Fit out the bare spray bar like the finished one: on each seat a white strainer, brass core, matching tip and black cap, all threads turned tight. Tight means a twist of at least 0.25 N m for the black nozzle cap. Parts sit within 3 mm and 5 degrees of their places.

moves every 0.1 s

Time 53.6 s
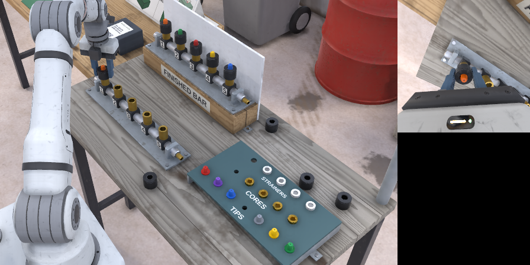C545 R421741560500600500597500477037e420642476

hold
R500500499500504500500
R500500499500523500500
R500500499500544500500
R500500499500554500500
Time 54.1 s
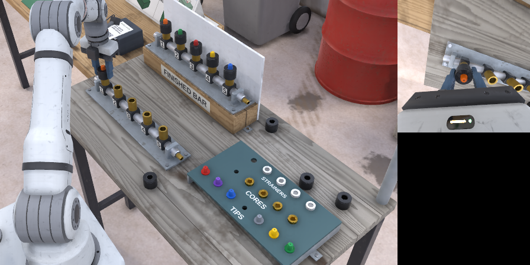C545 R421741560500600500585500447037e420642476

R500500499500556500500
R500500500499556500500
R500500500499556500500
R500500500499556500500
R499500500499556500500
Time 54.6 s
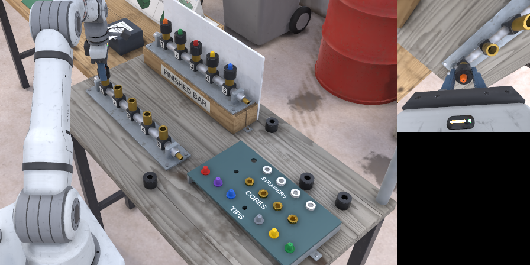C545 R421741560500600501496501400037e420642476

R499500500499555500500
R499500500499555500500
R500500500499556500500
R500500500499556500500
R500500501499555500500
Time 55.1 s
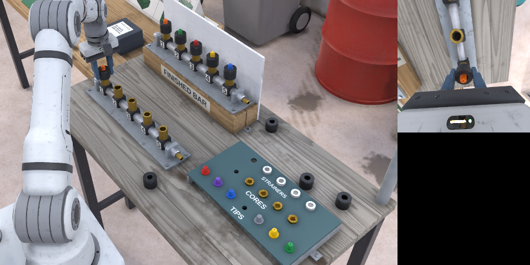C545 R421741560500600501412501453037e420642475

R500500501499555500500
R500500501499556501500
R500500501500556501500
R500500501500556500500
R500500501500555500500
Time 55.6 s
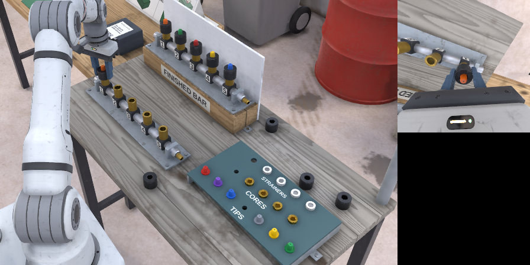C545 R421741560500600500415500553037e420642476

R501500501500555500500
R501500501500556500500
R501500501500556500500
R501500500500555500500
R501500500500555500500
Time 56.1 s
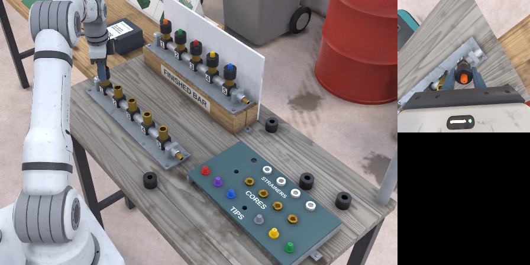C545 R421742560500600500502500600037e420642476

R501500500500556500500
R501500500500556500500
R501500500500556500500
R501500500500555500500
R501500499500551500500
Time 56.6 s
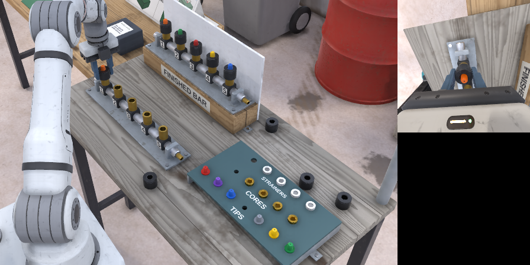C545 R421742560500600500588500548037e420642476

R501500499499533500500
hold
hold
hold
R500500499500500500510
hold
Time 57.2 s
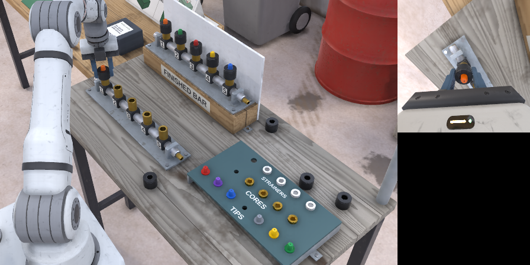C545 R421742560500600501598500520037e420642476

hold
hold
hold
hold
R500499500500488500500
R500499500500466500500
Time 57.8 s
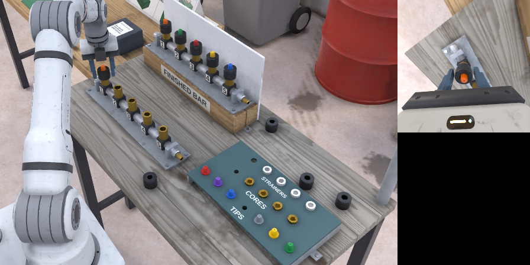C545 R421742560500600500596500527047e420642476

R500500500500451500500
R500500500500447500500
R500500500500447500500
R500500500500447501500
R500500500500447501500
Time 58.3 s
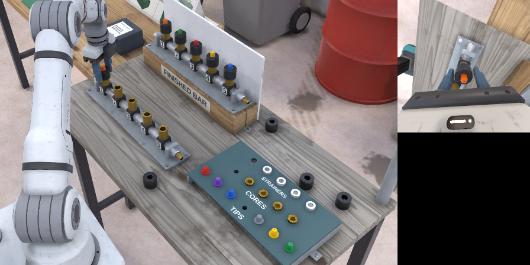C545 R421742560500600500533500595047e420643476

R500500500500447500500
R500500500500446500500
R500500500500446500500
R500500500500447500500
R500499499500447500500
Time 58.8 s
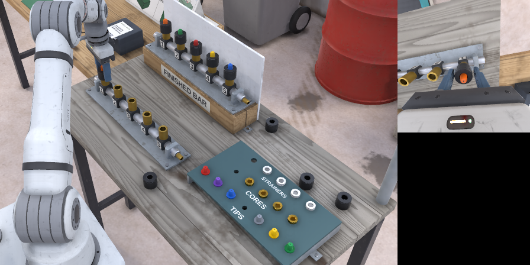C545 R421742560500600500438500578047e420643476

R500499499500459500500
R500500500500480500500
hold
hold
R500499500500500500460
R500499500500500500460
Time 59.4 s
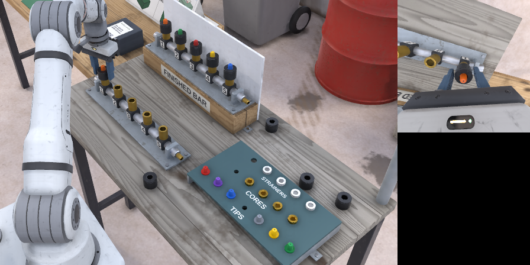C545 R421742560500600500413500549047e420643476

R500500500500500500460
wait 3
R500500499500500500460
R500500500500500500463
hold
hold
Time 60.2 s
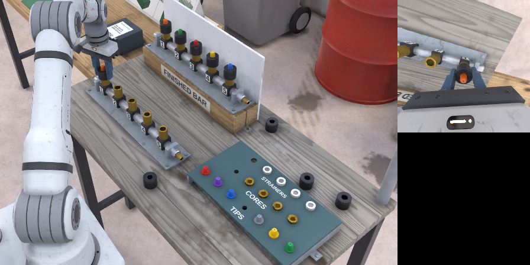C545 R421742560500600500413500549036e420643476

R500500500500511500500
R500500500500530500500
R500500500500543500500
R500500500500547500500
R500500500500548500500
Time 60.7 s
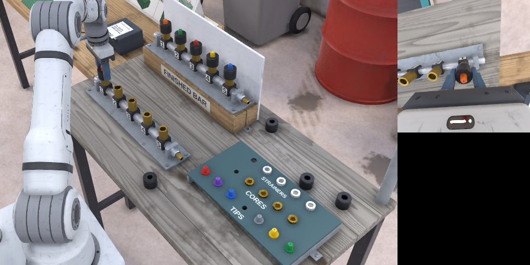C545 R421742560500600500453500588036e420643476

R500500500500548500500
R500500500500547500500
R500500500500547500500
R500500500500542500500
R500500500500533500500
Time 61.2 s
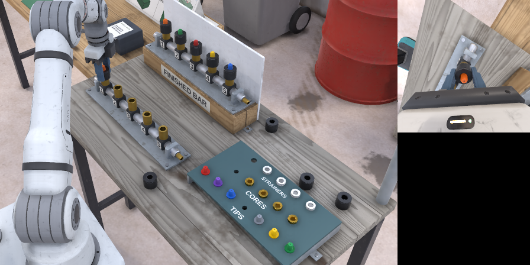C545 R421742560500600500536500593036e420642476

R500500500500524500500
R500500500500517500500
R500500500500512500500
R500500500499507500500
hold
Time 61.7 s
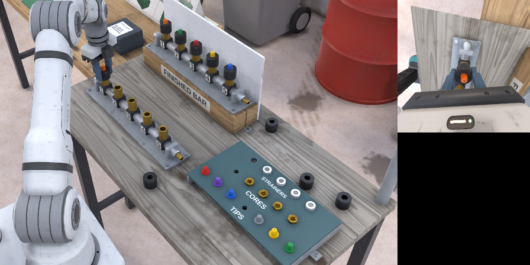C545 R421742560500600500560500580036e420642476

hold
R500500500500502500511
hold
hold
hold
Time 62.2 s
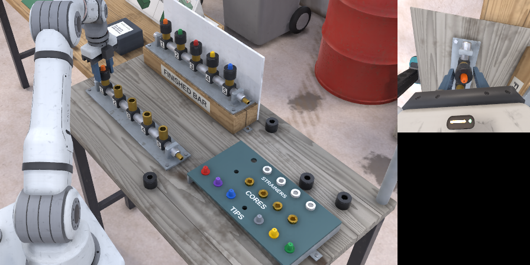C545 R421742560500600500561500579047e420642476

hold
R500499500
hold
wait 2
R500487500
R500473500500500500487
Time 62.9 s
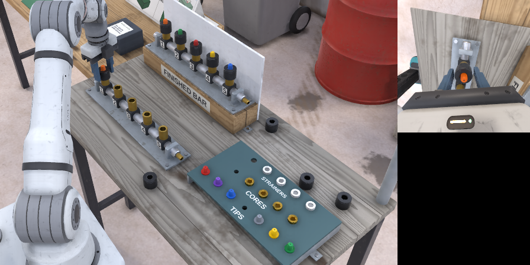C545 R421740560500600500561500579047e420642475

R504467497
R510472492
R523483482499498500500
R535494472499495500500
R543501467500492500500
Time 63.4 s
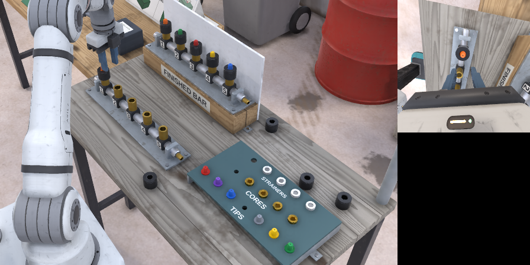C545 R430728553500600500558500581034e425633467

R544504466500489500500
R544506466500486500500
R544506466500484500500
R545505466500483500500
R544505466500482500500
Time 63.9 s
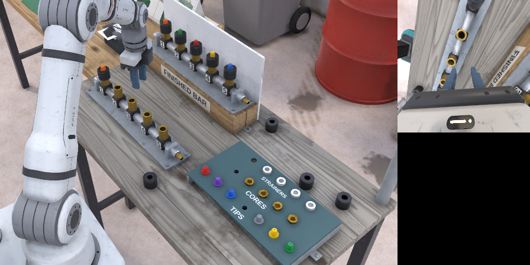C545 R455731535499600501535500594034e435625456

R544505466500482499500
R544505467500482499500
R544505466499482500500
R544505466499482500500
R545506466500483499500
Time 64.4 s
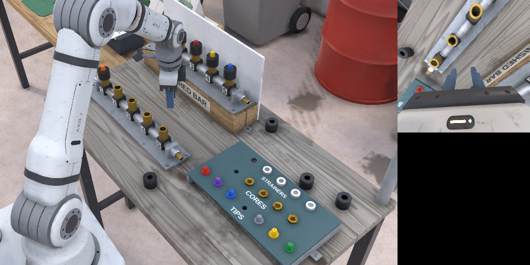C545 R479734516499600500501500600034e445622448

R544506466500483499500
R544505466500482500500
R544505467500482500500
R544505467500482499500
R544506466499482499500
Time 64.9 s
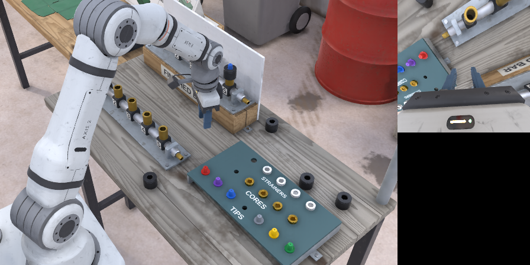C545 R503737498500600501469499595034e456622440

R544506466499482500500
R545505467500483500500
R545505467500485499500
R544506466500487499500
R544507467500490500500
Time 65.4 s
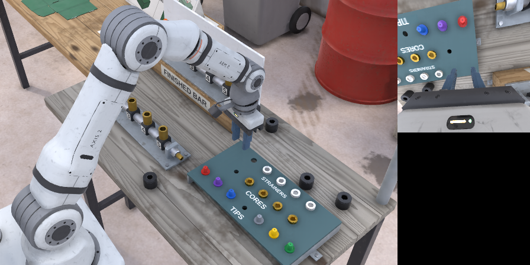C545 R528740480500600500442500581034e469625434

R542507468500493500500
R533510474
R522511483
R511507492
R503503497
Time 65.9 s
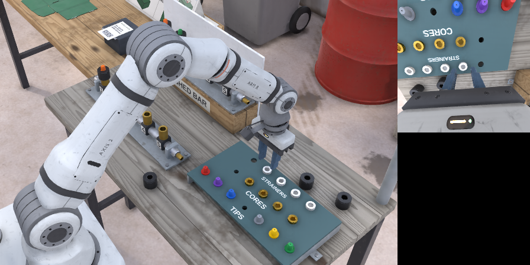C545 R543745468499600500437499578034e479631430

hold
hold
hold
hold
R500509500
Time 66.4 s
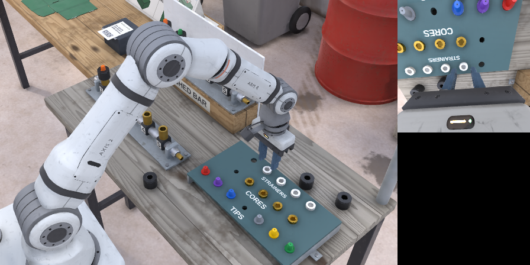C545 R543746468500600500437500578034e479631430

R501518500
R501519500
R500514500
R499507500
R499503500
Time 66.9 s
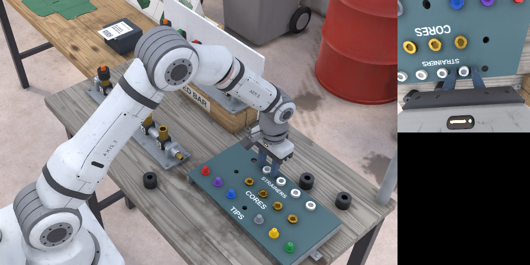C545 R544753468500600500437500578034e482634432

hold
R500500500500499500466
hold
hold
hold
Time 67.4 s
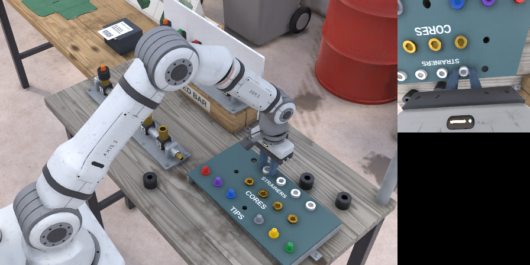C545 R544753468500600500436500577023e482634432

hold
hold
R500489500
R500479500
R498473501
R494473504
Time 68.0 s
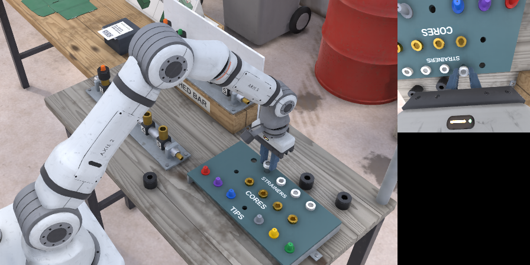C545 R543746468500600500436500577023e479631431

R481478513
R468484522
R460489528
R457492530
R456493531
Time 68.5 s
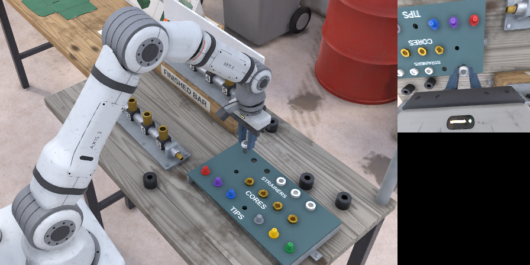C545 R527738480500600500436500577023e467624433

R456493531
R456493531
R456493531
R456493531
R456493531500500500500
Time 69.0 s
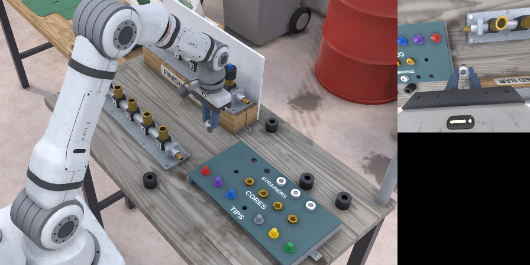C545 R502734497500600500436500577023e455620439

R456494530
R456494530
R457493531
R457493531
R456493531
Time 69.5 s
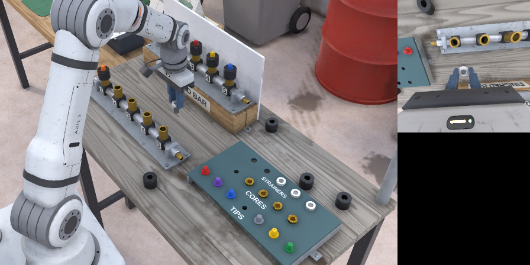C545 R478730514500600500436500577023e444619445

R456493531
R456493531
R456493531
R457493531
R457494531
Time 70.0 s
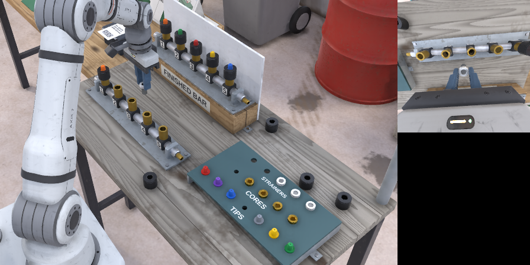C545 R454727530500600500436500577023e434622452

R457495531
R458496530
R466501524
R477505516
R489505508
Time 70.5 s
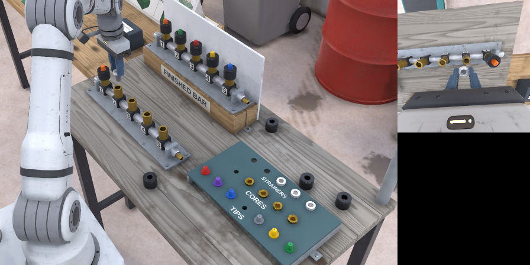C545 R435726544500600500436500577023e426627460

hold
R500500500
hold
hold
hold
R500508499
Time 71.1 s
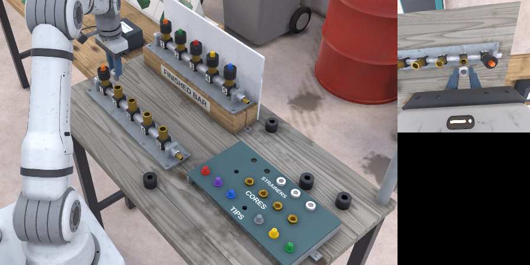C545 R434727545500600500436500577023e426627461

R499517499
R499519499
R500516500
R500515500
R500516500500501500500
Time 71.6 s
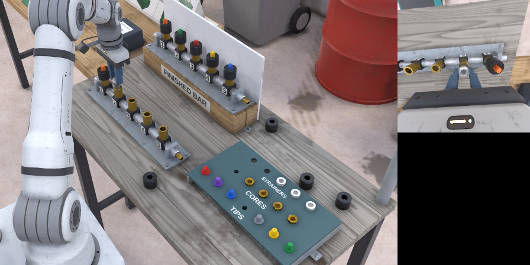C545 R434736545500600500436500577023e426630464

R500515500
R500512499
R500507499
R500503500
hold
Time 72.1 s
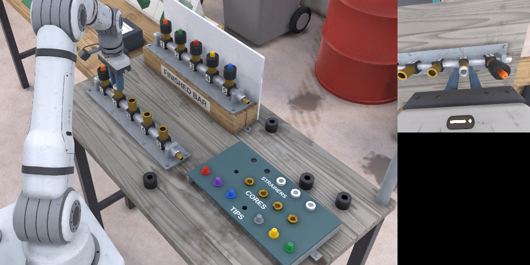C545 R434741545500600500437500578023e426632466

hold
R500501500500500500511
R500500500
hold
hold
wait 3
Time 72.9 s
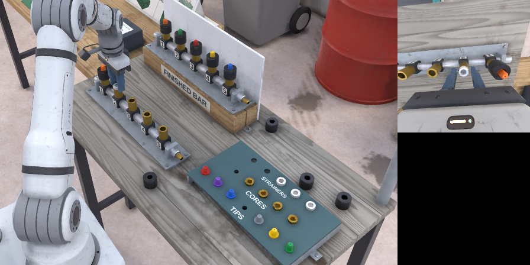C545 R434741545500600500437500578034e426632466

R501490499
R505481495
R517482485
R528490474
R535496468
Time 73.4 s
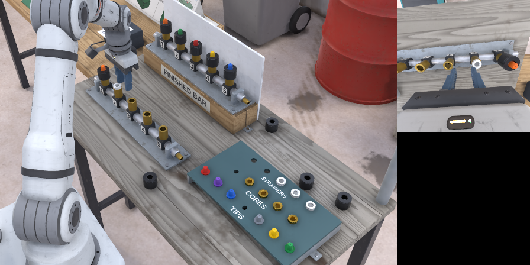C545 R442734537500600501437499578034e429627460

R538499465
R539501464
R540502463
R540502464
R539502464
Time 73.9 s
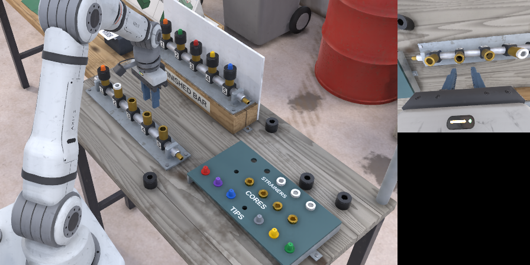C545 R464735517499600501437499578034e438620448

R539501464
R539501464
R540501464
R540502464
R539502464
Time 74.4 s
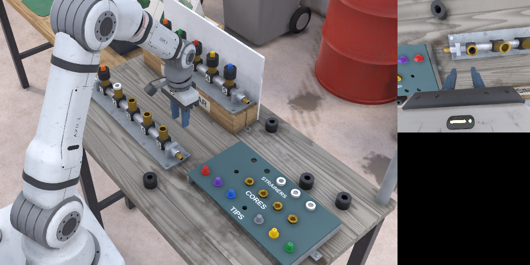C545 R486736498499600501437499578034e446617439

R539501464
R539501464
R540502465
R540502465
R539502464
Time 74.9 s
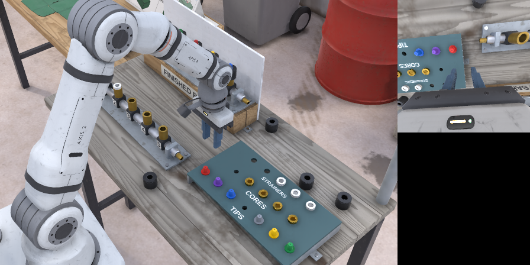C545 R508737478499600500437499578034e455617431

R539502464
R539503465
R539508465
R536512467
R527517476
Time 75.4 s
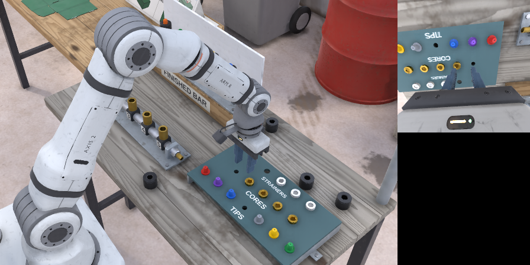C545 R528741460499600500437499578034e467620425

R516518487
R507511495
R501504498
hold
hold
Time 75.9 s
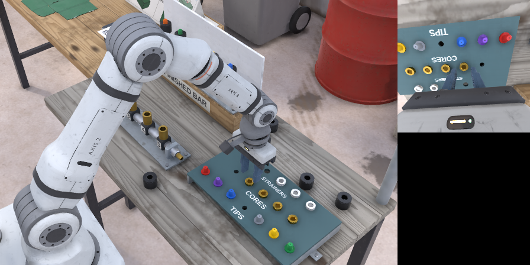C545 R531746457500600500437500578034e471623425

R500499501500499500500
R500499500
R500504500
R500513500
R500518500
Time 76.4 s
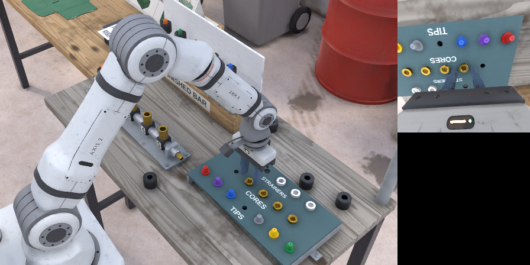C545 R531749457500600500436500577034e473624425

R500517500
R500511500
R500505500
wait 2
R500499500500500500466
hold
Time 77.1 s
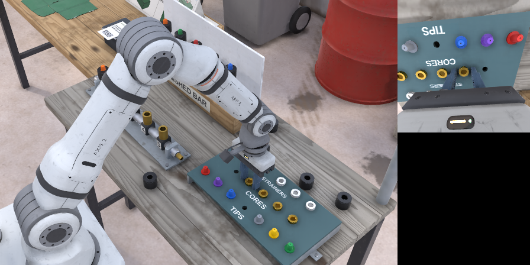C545 R531753458500600500436500577034e475626427

hold
hold
hold
hold
hold
hold
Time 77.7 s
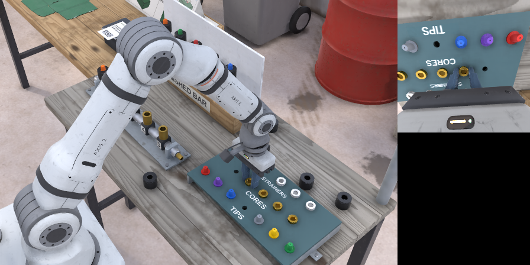C545 R531753458500600500436500577023e475626427

R498490501
R494481505
R483479515
R472483526
R464487532
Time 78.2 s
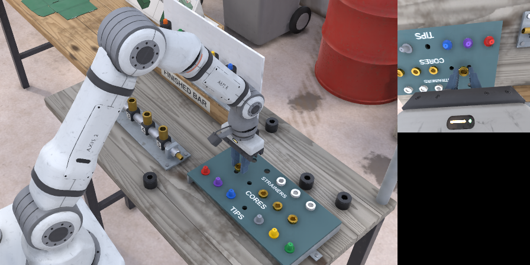C545 R522745466500600500436500577023e468622427

R461490534
R461491535
R461491535
R462491535
R461491535
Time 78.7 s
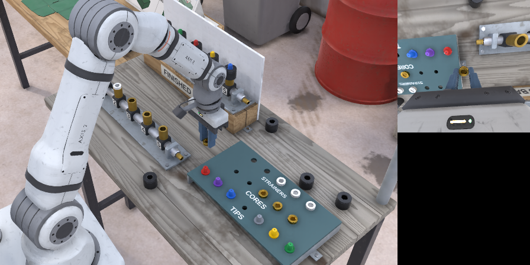C545 R501740485500600500436500577023e455618433

R461492535
R461491535
R462491535
R462491535
R461492535
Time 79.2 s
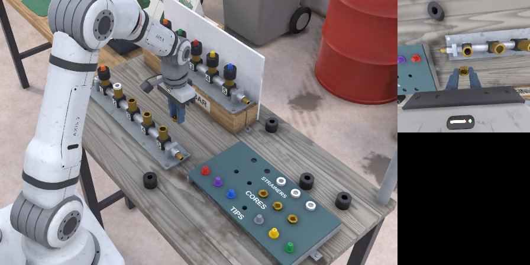C545 R479735504500600500436500577023e445617440

R461492535
R462491535
R462491535
R462491535
R461492535500501500500
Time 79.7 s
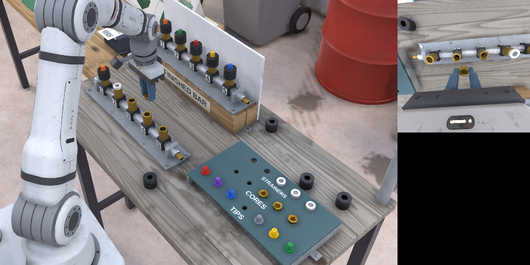C545 R458730523500600500437500577023e436619448

R461491536
R462492535
R462492535
R463494533
R470500527
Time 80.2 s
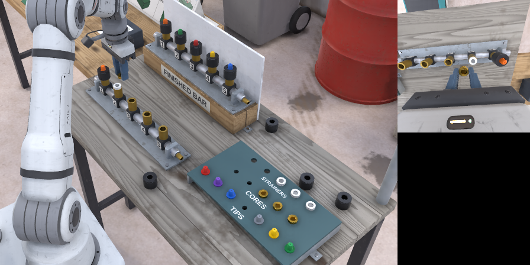C545 R437727541500600500437500578023e428625458

R480504518
R490504509
hold
hold
hold
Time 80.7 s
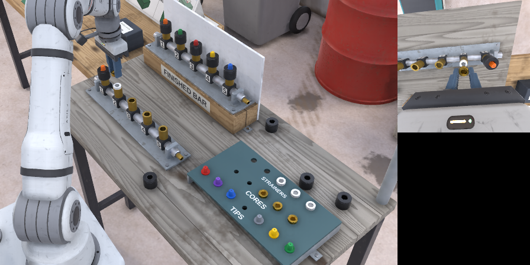C545 R433728545500600500437500578023e426628461

hold
R500509500
R500518500
R500521500
R500518500
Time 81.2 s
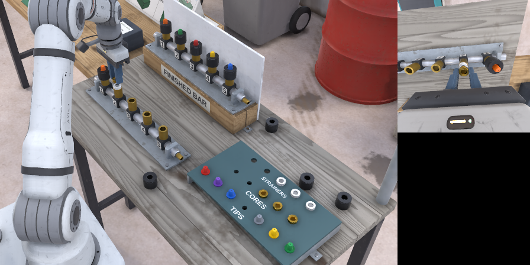C545 R434735545500600500437500578023e426630464

R500514499
R500511499
hold
R500502500
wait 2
R500501500500500500511
